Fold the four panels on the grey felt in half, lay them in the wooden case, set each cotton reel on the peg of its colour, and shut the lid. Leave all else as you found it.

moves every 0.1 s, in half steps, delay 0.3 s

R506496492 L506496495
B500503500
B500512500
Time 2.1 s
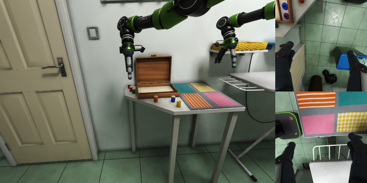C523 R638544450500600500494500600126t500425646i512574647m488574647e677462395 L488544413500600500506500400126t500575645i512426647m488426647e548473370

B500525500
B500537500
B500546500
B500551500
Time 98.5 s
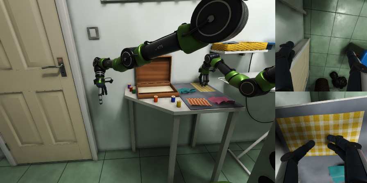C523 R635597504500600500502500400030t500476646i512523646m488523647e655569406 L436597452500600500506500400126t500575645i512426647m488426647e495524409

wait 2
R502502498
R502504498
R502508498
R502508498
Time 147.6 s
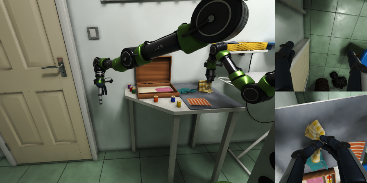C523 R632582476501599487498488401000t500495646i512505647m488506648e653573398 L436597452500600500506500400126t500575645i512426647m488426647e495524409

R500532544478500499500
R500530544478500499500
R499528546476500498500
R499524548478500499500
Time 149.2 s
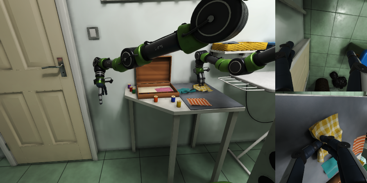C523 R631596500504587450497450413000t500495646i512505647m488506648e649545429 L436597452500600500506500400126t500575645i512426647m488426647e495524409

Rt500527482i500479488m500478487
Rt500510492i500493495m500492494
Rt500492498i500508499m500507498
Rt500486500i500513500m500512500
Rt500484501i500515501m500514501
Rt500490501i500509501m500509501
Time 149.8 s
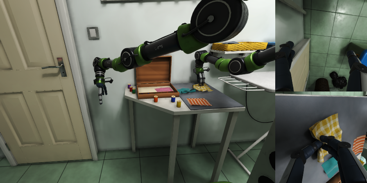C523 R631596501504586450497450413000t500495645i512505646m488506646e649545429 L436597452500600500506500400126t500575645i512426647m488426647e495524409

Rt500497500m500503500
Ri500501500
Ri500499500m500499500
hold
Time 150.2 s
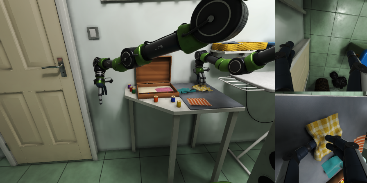C523 R631596501504586450497450413020t500480645i512518647m488518647e649545429 L436597452500600500506500400126t500575645i512426647m488426647e495524409

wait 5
R501494504t500495500i500506500m500506500
R501488510502502500500t500490500i500510500m500510500
R500478516506502501500
R499466518510502501500i500506500
R498456512518500503500t500498500
R496448501524498503500
R494450489530498504500
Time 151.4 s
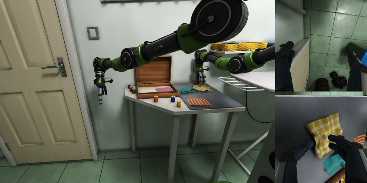C523 R630595502503587451496451413037t500472645i512526647m488527647e649543430 L436597452500600500506500400126t500575645i512426647m488426647e495524409

R492452483532496503500
R489460476534498503500
R486466470532496503500
R482474459532496503500
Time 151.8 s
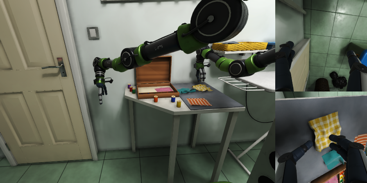C523 R629587503502593463498463407040t500471645i512528647m488528647e649548427 L436597452500600500506500400126t500575645i512426647m488426647e495524409

R479476450530496502500
R478482444528498502500
R478484442524498503500
R478490444520498503500
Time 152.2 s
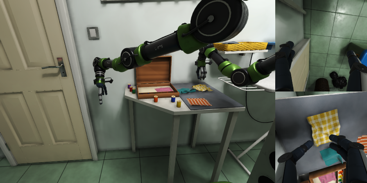C523 R627582499501598481500481402040t500471645i512528647m488528647e649558418 L436597452500600500506500400126t500575645i512426647m488426647e495524409

R481492449516498502500
R484496457512498500500
R491498468508498499500
R495498479
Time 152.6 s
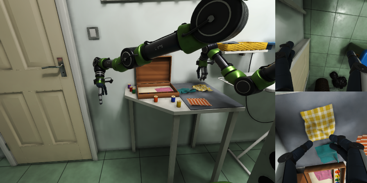C523 R623580491500600495501495400040t500471645i512528647m488528647e649567407 L436597452500600500506500400126t500575645i512426647m488426647e495524409

hold
R501498496
hold
hold
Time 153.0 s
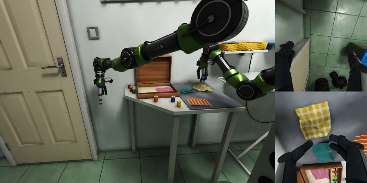C523 R621579486500600500503500400040t500471645i512528647m488528647e649571401 L436597452500600500506500400126t500575645i512426647m488426647e495524409

hold
R507500505t500504500i500496500m500496500
R512500514i500495500m500495500
R520502527502498502500t500504500
R525504536t500507499i500494499m500494499
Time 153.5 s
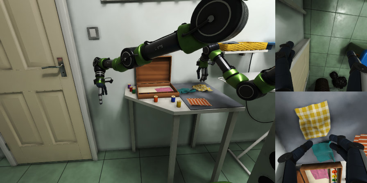C523 R621579486500600500503500400040t500471645i512528647m488528647e649571401 L436597452500600500506500400126t500575645i512426647m488426647e495524409

R528510543t500501500i500499500m500499500
R528514545502498500500
R526518544
R524520542502496500500
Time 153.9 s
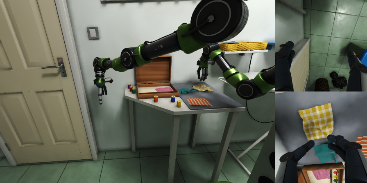C523 R623580489499600500503500400030t500476645i512523647m488523647e650570403 L436597452500600500506500400126t500575645i512426647m488426647e495524409

R522526540
R519532535500496500500
R516530529
R513526522
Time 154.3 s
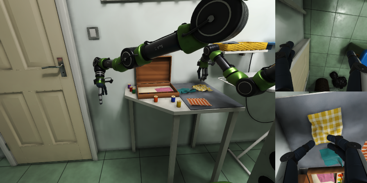C523 R627583497499600500504500400030t500476645i512522647m488523647e651568406 L436597452500600500506500400126t500575645i512426647m488426647e495524409

hold
R503508505
hold
hold
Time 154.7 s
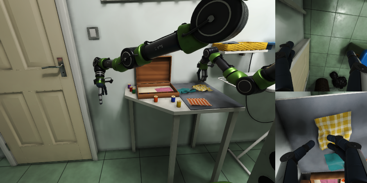C523 R630588502500600500506500400030t500476645i512522647m488523647e653567408 L436597452500600500506500400126t500575645i512426647m488426647e495524409

hold
R500506498
R500514498500498500500
R500526498
R500532498
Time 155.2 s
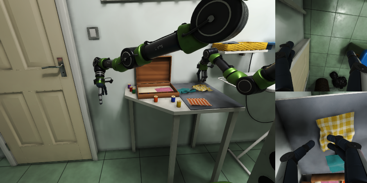C523 R630589503500600500506500400030t500476645i512522647m488523647e653567408 L436597452500600500506500400126t500575645i512426647m488426647e495524409

R500536500
R498536500
R498532500
R500528498
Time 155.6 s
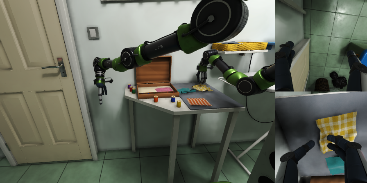C523 R630592503500600500507500400030t500476645i512522647m488523647e653567408 L436597452500600500506500400126t500575645i512426647m488426647e495524409

R500518498
hold
hold
hold
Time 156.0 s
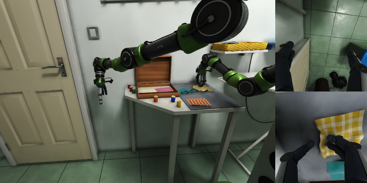C523 R629598503500600500507500400030t500476645i512522647m488523647e653568406 L436597452500600500506500400126t500575645i512426647m488426647e495524409

R502498498
hold
Rt500504500i500495500m500495500
hold
Rt500504500i500495500m500495500
Rt500504500i500495500m500495500
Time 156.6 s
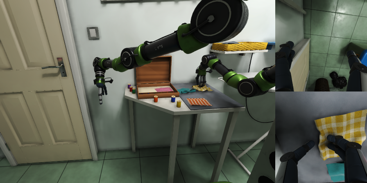C523 R629599503500600500507500400030t500476645i512522647m488523647e653569406 L436597452500600500506500400126t500575645i512426647m488426647e495524409

Rt500504500i500495500m500495500
Rt500504500i500495500m500495500
Rt500504500i500495500m500495500
Rt500504500i500495500m500495500
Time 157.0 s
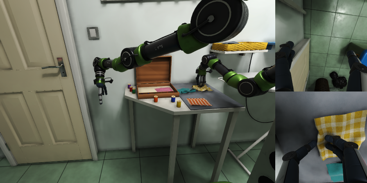C523 R629599503500600500507500400018t500481645i512516647m488517647e653569406 L436597452500600500506500400126t500575645i512426647m488426647e495524409

Rt500504500i500495500m500495500
Rt500504500i500495500m500495500
Rt500504501i500495500m500495500
Rt500504501i500494500m500495500
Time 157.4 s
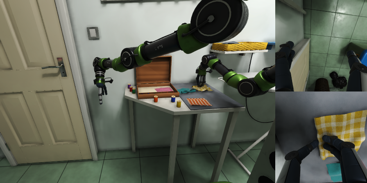C523 R629599503500600500507500400008t500486645i512511647m488511647e653569406 L436597452500600500506500400126t500575645i512426647m488426647e495524409

Rt500505500i500494500m500494500
Rt500506500i500494500m500494500
Rt500506499
Rt500507499
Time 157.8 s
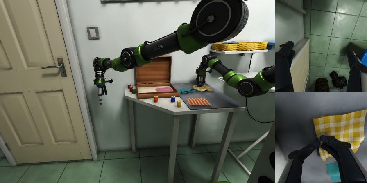C523 R629599503500600500507500400000t500490646i512505647m488505647e653569406 L436597452500600500506500400126t500575645i512426647m488426647e495524409

Rt500509496i500493497m500491496
Rt500520489i500484491m500482491
Rt500530480i500476485m500474485
Rt500531479i500475485m500473484
hold
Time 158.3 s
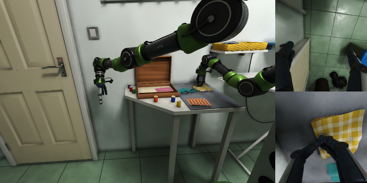C523 R629599503500600500507500400000t500492647i512503648m488505649e653569406 L436597452500600500506500400126t500575645i512426647m488426647e495524409

Rt500527482
hold
hold
hold
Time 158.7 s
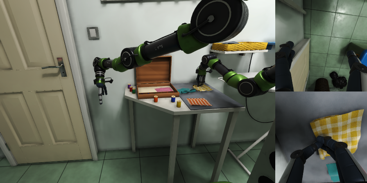C523 R629599503500600500507500400000t500496644i512498645m488504648e653569406 L436597452500600500506500400126t500575645i512426647m488426647e495524409

hold
Ri500481488
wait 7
R503492496500500498500
R501484496
R501472494
R501464492
R501454490
R502446486
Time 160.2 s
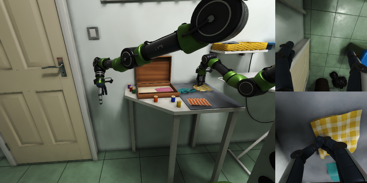C523 R629598503500600500507500400000t500496644i512497645m488504648e653569406 L436597452500600500506500400126t500575645i512426647m488426647e495524409

R500440484500502500500
R501438482
R497440479
R495440477502502500500
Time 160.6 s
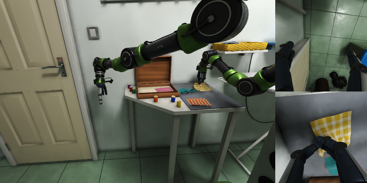C523 R629591502501600500507500400000t500496644i512497645m488504648e653568407 L436597452500600500506500400126t500575645i512426647m488426647e495524409

R492442475
R490442474504502501500
R483444475504502501500
R479446479504502501500
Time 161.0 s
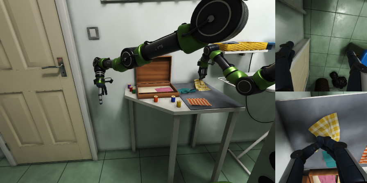C523 R628581499501600501506501400000t500496644i512497645m488504648e651567408 L436597452500600500506500400126t500575645i512426647m488426647e495524409

R470450485504502501500
R463456491506500501500
R454462493506500501500
R451468493506500501500
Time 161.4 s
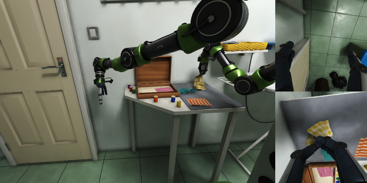C523 R625572495500600503505503400000t500496644i512497645m488504648e650566408 L436597452500600500506500400126t500575645i512426647m488426647e495524409

R451476493504500501500
R454482493504500501500
R464488497504500501500
R474492496
